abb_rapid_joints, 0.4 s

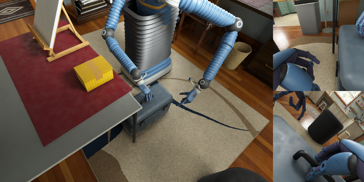R joints 55 -9 -91 76 46 -36 -7, 416 490 355, -1 21 -98, -3 98 21, 15, tips 15 24 146, 22 56 143, 6 51 142, -12 53 140. L joints -54 36 30 104 123 -18 -33, 191 655 340, 30 -49 -82, -84 -54 1, 74, tips 15 21 141, 19 -104 144, -1 -34 80, -12 -32 71. Torso joints 166. Camera 937 992 1462, -36 -45 -81, -80 60 3
T_ROB_R: MoveAbsJ [54.8,-9.2,-91.5,75.7,46.5,-36.0,-6.5], vmax, fine, tool0;
T_ROB_R: g_MoveTo 14.5;
T_ROB_R: Set_thumb [14.5,23.6,146.3];
T_ROB_R: Set_index [22.0,55.7,142.8];
T_ROB_R: Set_middle [6.0,50.6,141.6];
T_ROB_R: Set_ring [-11.5,53.1,140.0];
T_ROB_L: MoveAbsJ [-54.4,36.0,30.2,104.3,122.9,-18.3,-33.1], vmax, fine, tool0;
T_ROB_L: g_MoveTo 74.3;
T_ROB_L: Set_thumb [15.1,20.5,141.1];
T_ROB_L: Set_index [18.7,-103.7,143.7];
T_ROB_L: Set_middle [-1.0,-33.8,80.4];
T_ROB_L: Set_ring [-11.9,-31.8,70.9];
Set_torso [166.1];

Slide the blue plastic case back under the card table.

T_ROB_R: MoveAbsJ [57.2,-5.6,-89.8,85.2,44.6,-41.3,-1.6], vmax, fine, tool0;
T_ROB_R: g_MoveTo 55.1;
T_ROB_R: Set_thumb [14.9,6.0,144.2];
T_ROB_R: Set_index [22.4,71.8,141.9];
T_ROB_R: Set_middle [5.9,78.6,140.5];
T_ROB_R: Set_ring [-9.9,77.2,135.2];
T_ROB_L: MoveAbsJ [-62.3,38.5,23.5,111.0,123.3,5.9,-23.1], vmax, fine, tool0;
T_ROB_L: g_MoveTo 72.3;
T_ROB_L: Set_thumb [15.1,18.9,140.5];
T_ROB_L: Set_index [16.7,-102.7,142.7];
T_ROB_L: Set_middle [-2.9,-34.2,80.4];
T_ROB_L: Set_ring [-12.0,-31.8,70.8];
